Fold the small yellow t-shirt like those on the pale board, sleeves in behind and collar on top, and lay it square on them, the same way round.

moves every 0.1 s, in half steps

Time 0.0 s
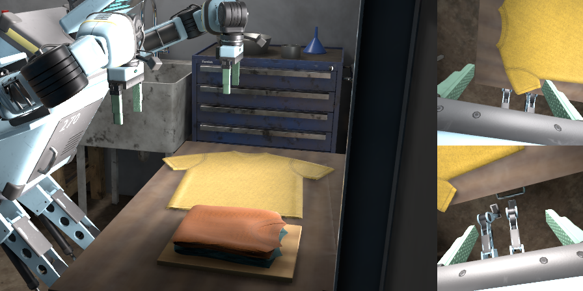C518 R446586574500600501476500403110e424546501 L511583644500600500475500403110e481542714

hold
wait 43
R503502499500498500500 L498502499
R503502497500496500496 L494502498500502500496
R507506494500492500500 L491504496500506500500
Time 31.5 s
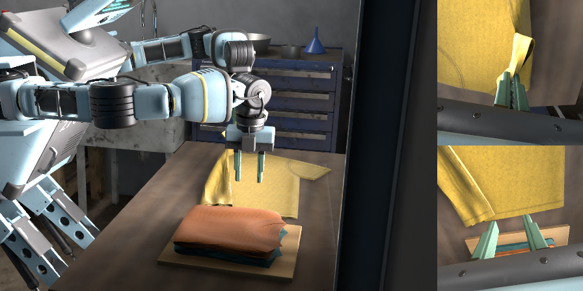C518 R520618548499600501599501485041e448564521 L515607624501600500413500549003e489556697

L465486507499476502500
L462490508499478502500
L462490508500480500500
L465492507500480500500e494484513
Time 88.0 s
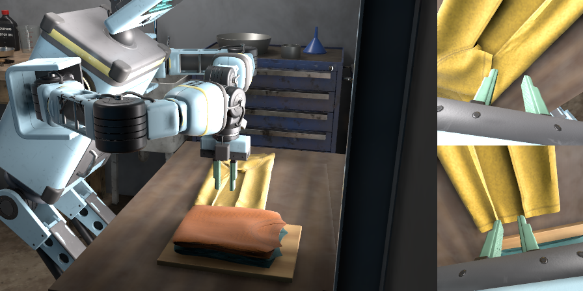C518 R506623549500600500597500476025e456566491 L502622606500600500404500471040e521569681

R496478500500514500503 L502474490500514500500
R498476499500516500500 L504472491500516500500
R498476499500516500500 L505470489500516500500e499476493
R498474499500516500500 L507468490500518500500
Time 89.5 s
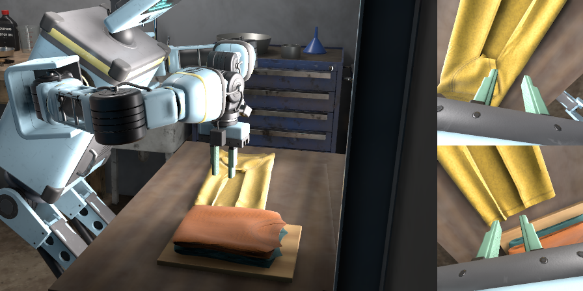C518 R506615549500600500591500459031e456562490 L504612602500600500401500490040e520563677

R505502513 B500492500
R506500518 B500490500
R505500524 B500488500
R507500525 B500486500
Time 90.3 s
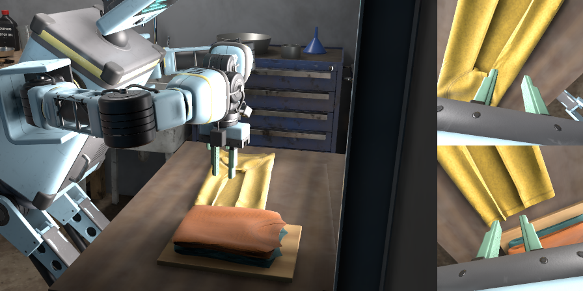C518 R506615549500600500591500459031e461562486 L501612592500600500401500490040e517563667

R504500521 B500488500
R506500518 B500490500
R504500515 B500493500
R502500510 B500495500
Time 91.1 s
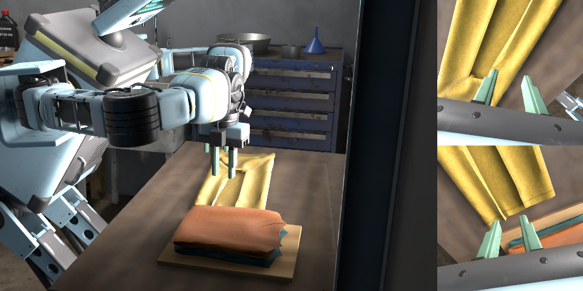C518 R506615549500600500591500459031e463561485 L500612587500600500401500490040e516563662

hold
L503500499500502500500
R498500499500502500500 L506500501500504500500
R496500500500506500500 L511500500500508500500
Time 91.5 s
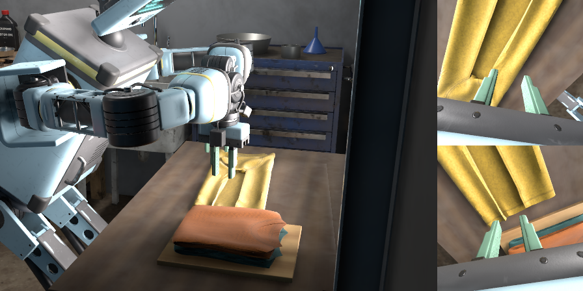C518 R505615549500600500591500459031e463561485 L501612587500600500400500491040e516563662

R494500499500508500500 L516500498500512500500
R494500499500510500500 L520500498500514500500
R491500501500514500500 L527500498500518500497
R489500500500516500500 L532500496500524500500
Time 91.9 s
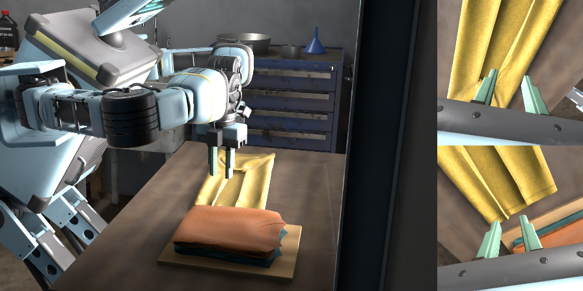C518 R504615549500600500587500451031e462561484 L505612586500600500400500503039e516564663

R487500499500518500500 L535502495500528500500
R487502499500520500500 L537502494500528500500
R487502501500522500500 L537502494500530500500
R487502501500522500500 L535502493500530500500
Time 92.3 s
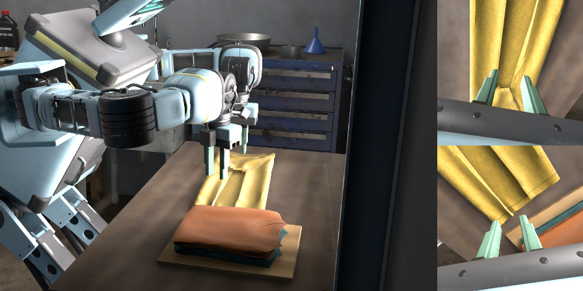C518 R501615549500600500579500439031e461561483 L513613585500600500403500524037e516565662

R487502501500522500500 L534502493500530500500
R487502501499522502500 L532502492500532500497
R488504502499522502500 L529504493501532498500
R488504502500522500500e495494496 L527504494499530497500
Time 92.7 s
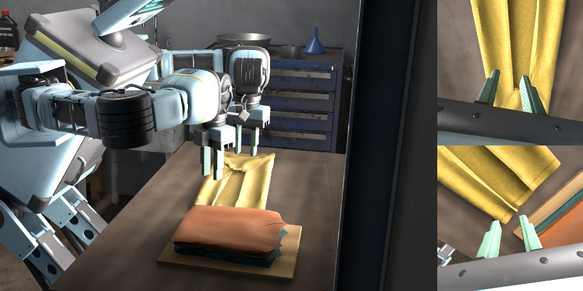C518 R498616549500600499567500426031e460561482 L520613584500600500412500547034e516566660

R488502502502524501500 L525504493498530499500
R490502502502524501500 L522502490500530500500
R490504502500524500500 L521504487500532500500e499494482
R488506502500526500500 L519506480500532500500
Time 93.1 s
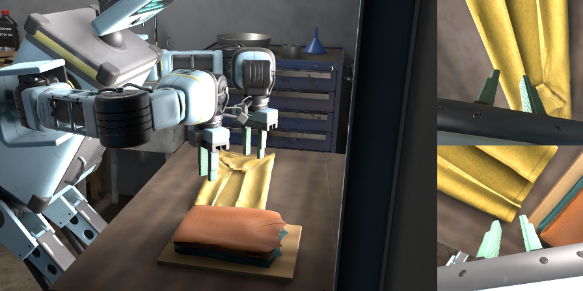C518 R496617550500600500553500415031e459560482 L525614582500600500425500566034e516566658

R488506503500528500500 L517506475500532500500
R489508504500528500500 L512510466500534500500
R490510502500528500500 L512510462500534500500
R488510502500528500500 L511510459501534498500
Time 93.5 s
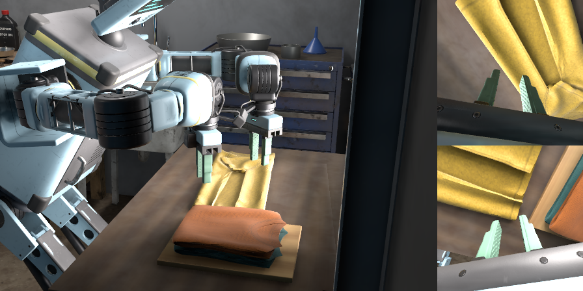C518 R494618550500600500533500406031e459561481 L529616575499600500444500583034e515567650

R490510502500528500500 L509512458501534498497
R492510503500526500500 L506512457500532500497
R492510503500524500500e500498500 L503512458500530500500
R492512503500524500500e500500500 L501512457498530499500
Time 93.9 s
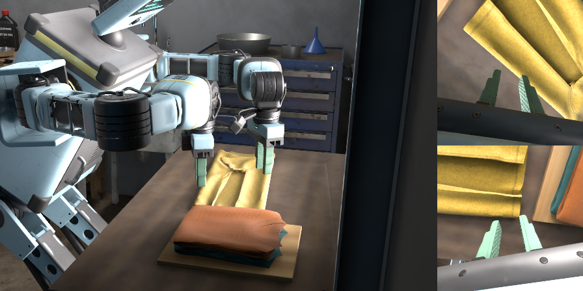C518 R492621551500600500513500401031e459561481 L530618565500600501467499594031e513568640

R495512502500522500500e499502497 L498514460498528499500
R497512501500518500500 L497514466500526500500
R499512502500514500500 L496512470500524500500
R499512502500512500500 L493514471500522500500
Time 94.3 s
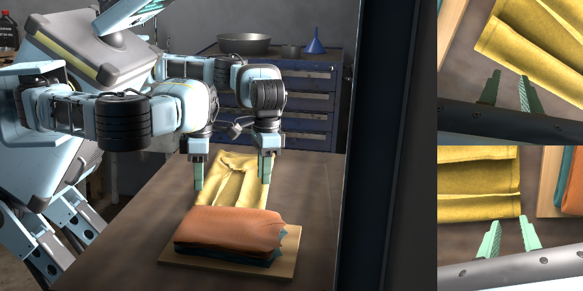C518 R491623551500600500499500400031e459562481 L530622557500600500487500599031e510570632

R500512500501512498500 L492516473500520500500
R500514500501512498500 L493518475500520500500
R502514501502510501500 L492518477498520499500
R502514501502508501500 L492518477498518499500
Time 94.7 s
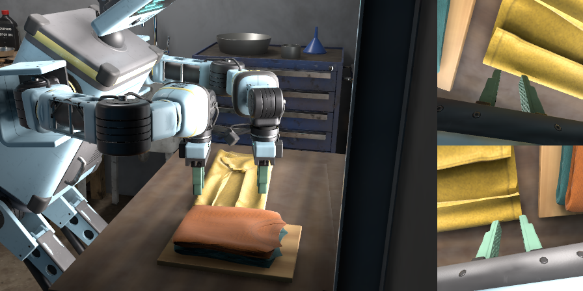C518 R491626551500600500490500401031e459564481 L528625552500600500502500600031e508572626

R502514501500508500500 L492518479500516500500
R502514501498506499500 L493516482500512500500
R502512501500504500500 L491514485500510500500
R502510501 L494512489500508500500e492498488
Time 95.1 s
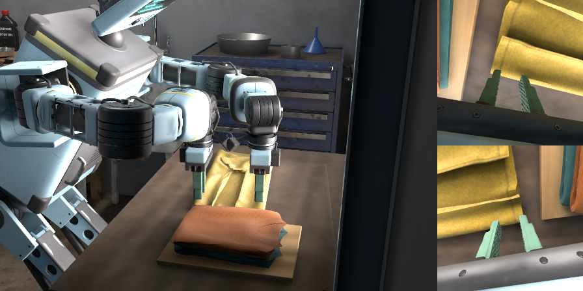C518 R491629552500600500485500401031e460566482 L526629548500600500513500599031e505574622

R501508498500502500500 L493510491500506500500
L496504494501504498500
R502502501 L499504497
hold
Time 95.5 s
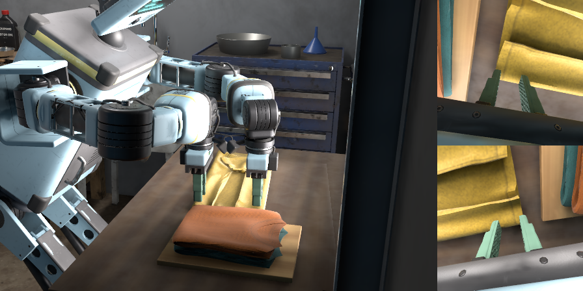C518 R491630551500600500484500401031e460566482 L525630546500600500516500599031e504573620

hold
hold
R501504498 L498504499
R503510499 L497512497
R503516497 L495518496
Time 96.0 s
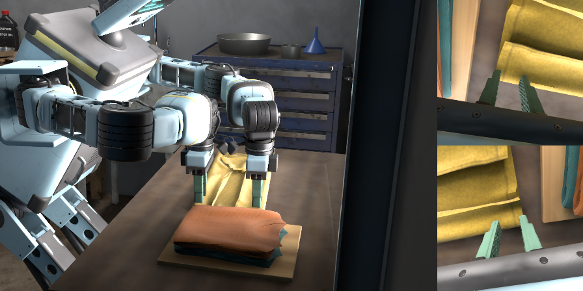C518 R492631551500600500484500401031e460567482 L525632546500600500516500599031e504574620

R503518497 L493518495
R503516497 L495514496
R501510498 L499510497499500502497
R500506500 L500508500
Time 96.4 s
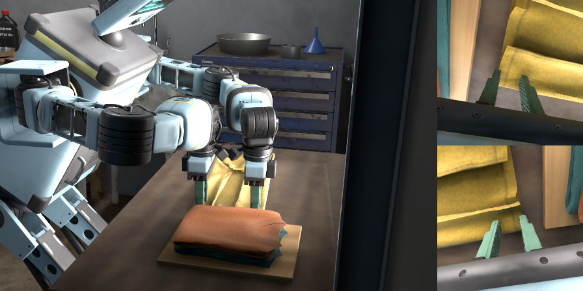C518 R493635551500600500485500401031e460569482 L524635545500600500516500599029e503576619

R500506500 L500506500
R500506500 L502506501
R500504500 L502506501
R500506500 L500508500
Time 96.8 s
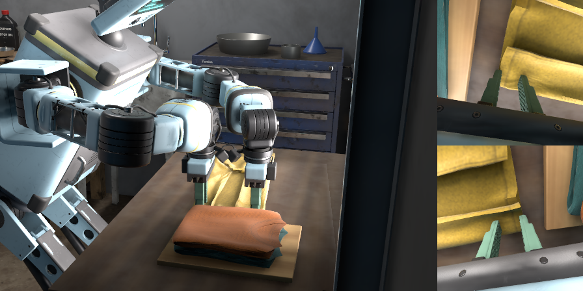C518 R492636551500600500484500401031e460569482 L524636545499600500516500599028e503577619

R500506500
R500506500
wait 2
R501506498
R502506501500500500495 L501506503
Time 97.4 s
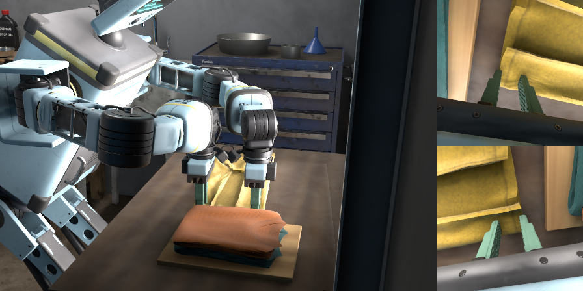C518 R492636551500600500485500401031e460570482 L524636545500600500516500599028e503577619

R500506504 L501506507
R501506507500500500495 L503508508500500500494
L503506508
R502506505500500500497 L501506507501500498490
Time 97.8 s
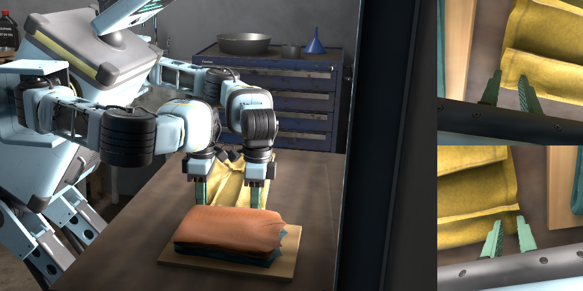C518 R493636552500600500484500401020e461570482 L524636546500600499516501599028e504577621

R502506505 L502508505503500499490
R500506504502500501495 L504506506502500501500
R500506504 L503506508
R502506505500500500496 L501506507500500500491
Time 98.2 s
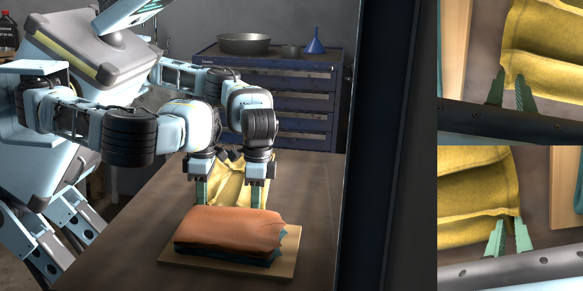C518 R493636553500600500484500401012e461570483 L524636547500600500516500599012e505577622

R501506507 L501508507
R500506504500500500494 L502508505502500501495
R501506503500500500494 L503506503502500501495
hold
hold
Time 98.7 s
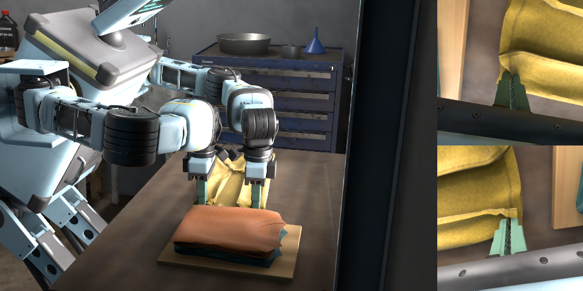C518 R493636553500600500484500401005e462570484 L525636548500600500516500599004e505577622

hold
hold
hold
L501508503
hold
hold
L502506501
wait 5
L501508503
hold
hold
L502506501
hold
hold
hold
hold
L502508501
hold
R500508500
hold
R500506500
L501506503
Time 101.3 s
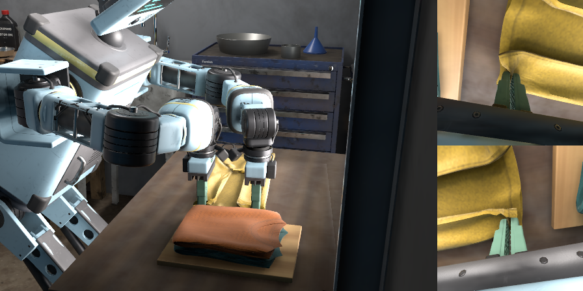C518 R493636553500600500484500401005e462570484 L525636548500600500516500599004e505577622

hold
L502508501
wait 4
L502506501
hold
hold
hold
L500508500
hold
hold
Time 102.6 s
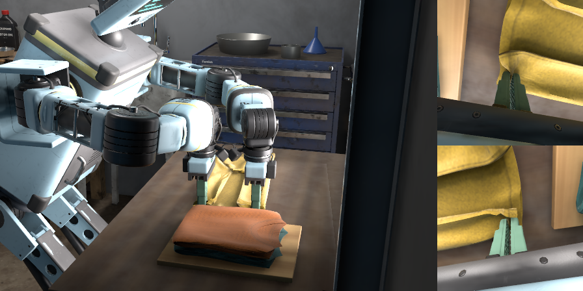C518 R493636553500600500484500401005e462570484 L525636548500600500516500599004e505577622

hold
L502506501
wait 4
L500508500
hold
hold
hold
L502506501
hold
hold
R499504502 L501504503
R501500503 L501502503
R501494503 L501496503
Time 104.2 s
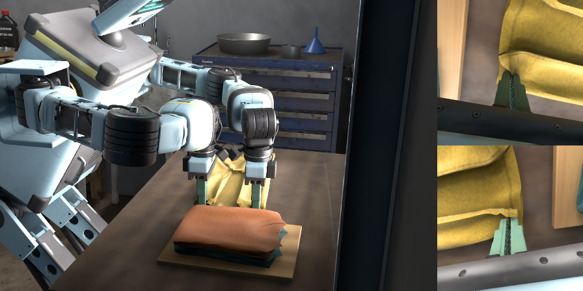C518 R493636554500600500484500401005e462570484 L525636548500600500516500599004e505577623

R500488504 L502488505
R499482506 L501482507
R501478507 L501478507
R501476507501500503500 L501478507
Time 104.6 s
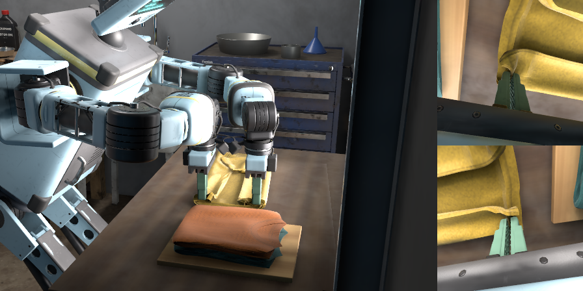C518 R493632555500600500484500401005e463568484 L525632549500600500516500599004e506575624

R501478507 L501478507
R501478507500500500500 L501478507
R502478505 L501478507
R502480505 L501480507
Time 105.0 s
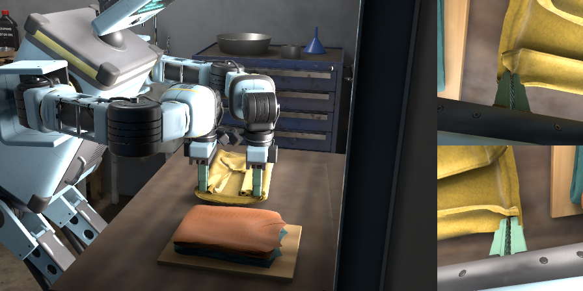C518 R493627556500600500484500401005e464566485 L525627551500600500516500599004e507573626

R502484505 L500484504
R501490503 L501490503
R499494502 L501494503
hold
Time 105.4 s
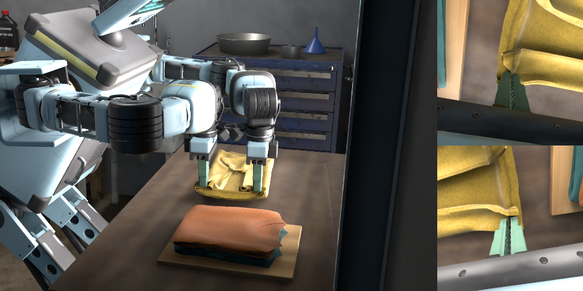C518 R494624557500600500484500401005e464564486 L525625552500600500516500599004e508572627

L500498500
R500500500
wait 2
R501500503 L501500503 B500499500
R503500508 L501500507 B500496500
R503500512 L503500512 B500493500
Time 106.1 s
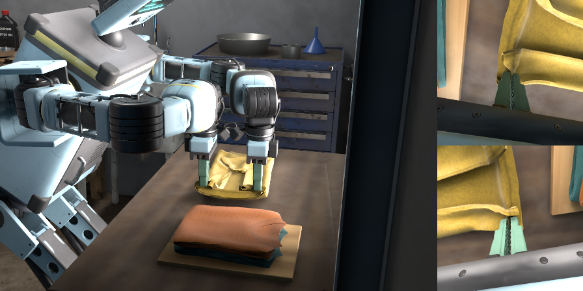C518 R494624557500600500484500401005e464564486 L525624552500600500516500599004e508571627

R504500517 L504502517 B500491500
R506500522 L506502522 B500489500
R507500525 L507500525 B500487500
R507502525 L508500527 B500486500
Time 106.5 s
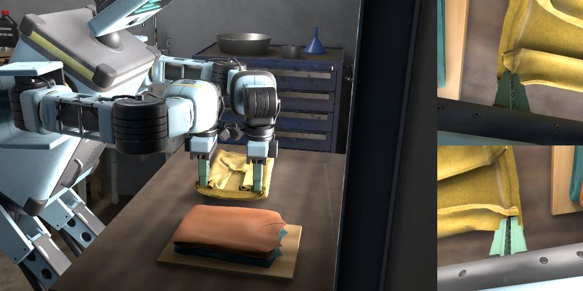C518 R494624557500600500484500401005e467564485 L526624552500600500516500599004e509572627

R506502527e517492522 L506500527 B500485500
R508500527 L506500527 B500486500
R508498527 L508500527 B500486500
R507500525 L507502525 B500487500
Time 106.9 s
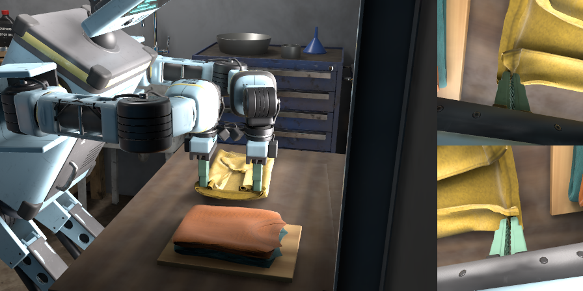C518 R494624557500600500484500401005e469564484 L525624552500600500516500599004e510572627

R506500522 L506500522e508494521 B500489500
R504500517 L504500517 B500491500
R503500512 L504500515 B500493500
R503498508 B500496500
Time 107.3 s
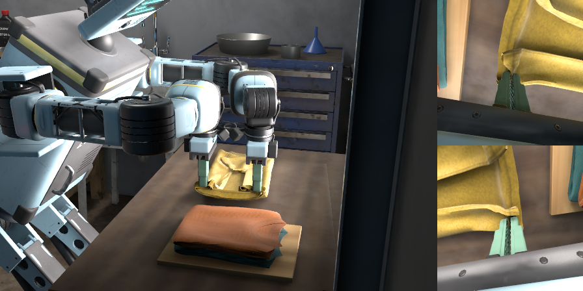C518 R494624557500600500484500401005e470564484 L525624552500600500516500599004e510571627

L501500503
hold
hold
hold
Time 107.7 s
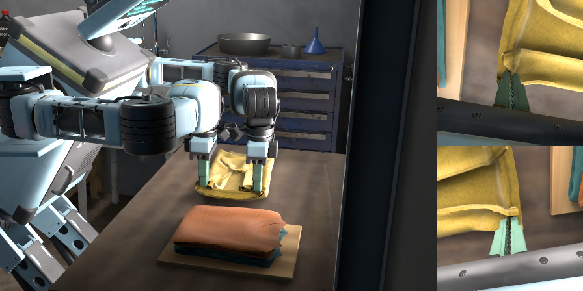C518 R494624557500600500484500401005e470564484 L525624552500600500516500599004e510571627

hold
R499510497 L499510497
R498520495 L500520496
R499524493 L501524494
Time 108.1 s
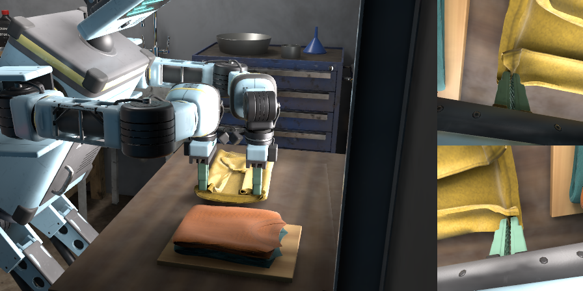C518 R493627556500600500484500401005e470565483 L525627551500600500516500599004e510573627

R499520493503500499500 L499522493503500499500
R498520495 L499520493
R498518495 L499518493
R498516495502500501500 L501516494502500501500
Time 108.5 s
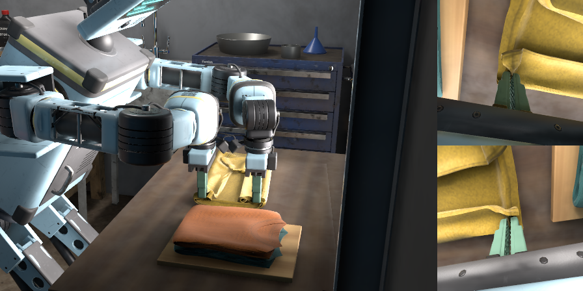C518 R493631555500600501484501401005e469568482 L525632549500600501516499599004e509575625

R499514493503500499500 L501514494
R499514493503500499500 L499512493503500499500
R498510495503500499500 L498510495503500499500
R500508496503500499500 L500508496503500499500
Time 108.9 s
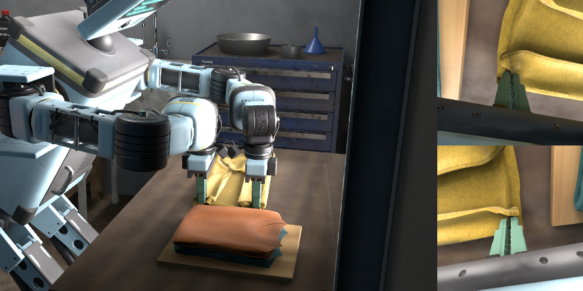C518 R493634554501600503484503401005e468570479 L525634548500600503516497599004e508576622

R500506496503500499500 L500506496503500499500
R500504496504500500500 L498504495504500500500
R498500495504500500506 L498502495504500500507
R498498495 L498500495
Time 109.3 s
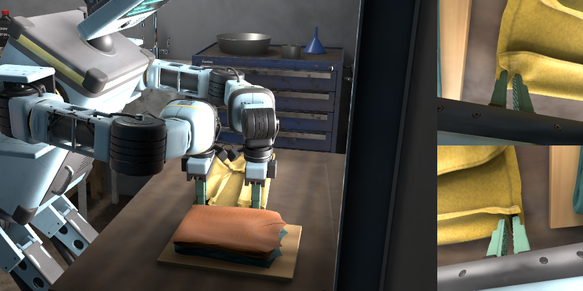C518 R492635552501600506484506401011e466571477 L525635547501600506516494598011e507576619

R500498496504500500513 L500498496503500499513
R499496497504500500500 L500496496505500498500
R498496495504500500511 L498494495507500499511
R500496496505500498500 L498494495
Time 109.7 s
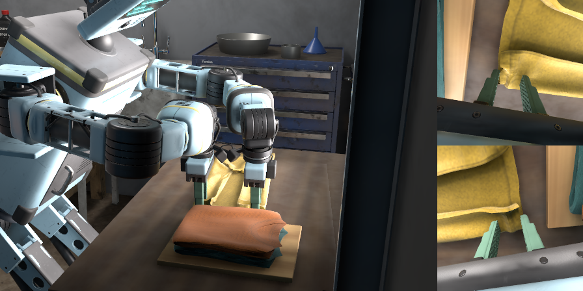C518 R492634551502600509484509402034e464572475 L524634546502599510516490598034e506576616

R502496496507500499506 L500496496504500500506
R502498496506500501500 L500498496507500499500
R500498496504500500500 L500498496
R500500496505500498500 L499498497504500500500
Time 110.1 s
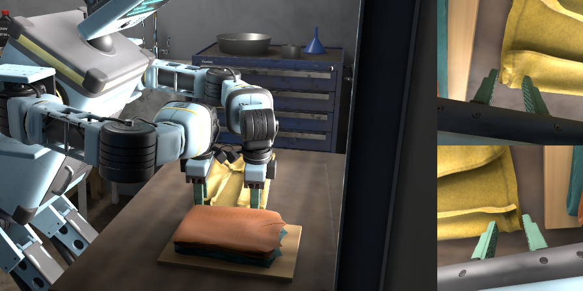C518 R492633551502599514484514402040e462572472 L524633545502599514516486598040e505575613

R502500496 L496500498505500498500
R502502496504500500500 L495502496505500498500
R502502496504500500500 L497502497504500500500
L496502498
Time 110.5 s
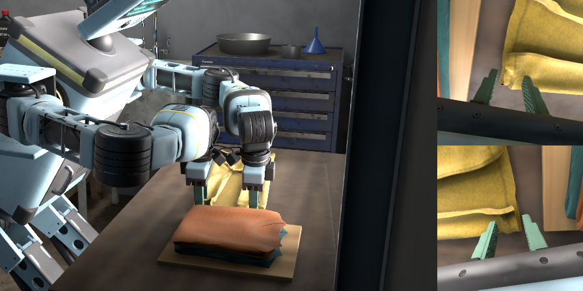C518 R493634550503599517484517403040e460573470 L524634544503598517516483597040e503575610

hold
hold
L502500501
R500502500
R500506500 L500506500
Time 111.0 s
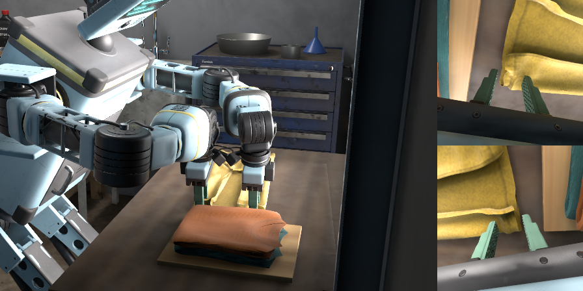C518 R493634550503599517484517403040e460573470 L523634544503598517516483597040e503575610

R500508500502500501500 L500510500500498500500
R501510503 L499512502
R501510503 L499510502
R500508500 L502510501
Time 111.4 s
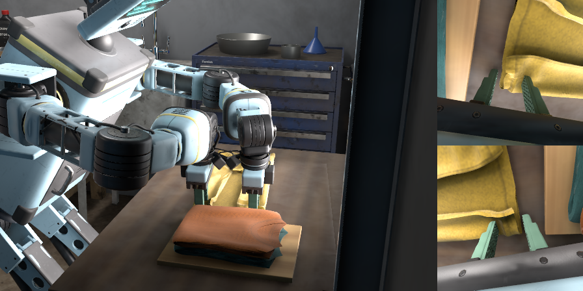C518 R493636550502598518484518403040e460575470 L523636545502598517515483597040e503576610

R500506500 L502508501
R500506500
R500508500500500500500
R500506500
hold
L502506501
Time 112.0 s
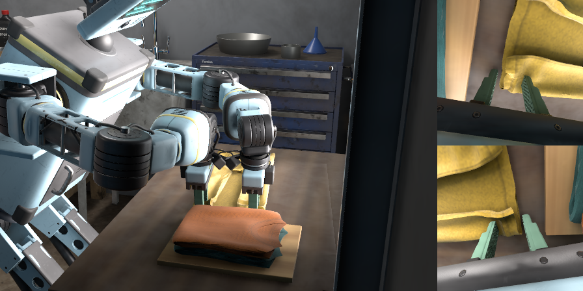C518 R493636550503598517484517403040e460575470 L523636545502599517515483597040e503576610

R502506501502500501496 L502506501503500499496
R500504504504500500500 L502506505505500498500
R501504507507500499492 L503506508507500499495
R502504510507500499500 L502506510507500499500
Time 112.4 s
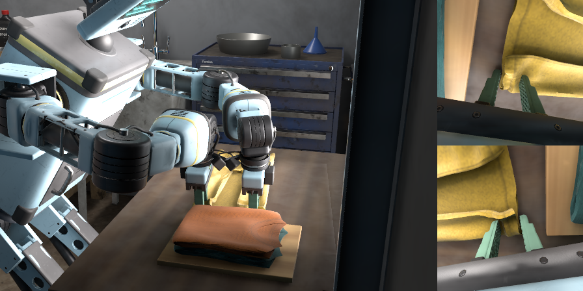C518 R493636550503598520484520403032e460576470 L523636545503598519515481597032e503576609

R502504510505500498493 L502504510507500499493
R502504510505500498500 L503504512
R503502508506500501496 L502504510505500498497
R503502508506500501500 L502506510505500498500
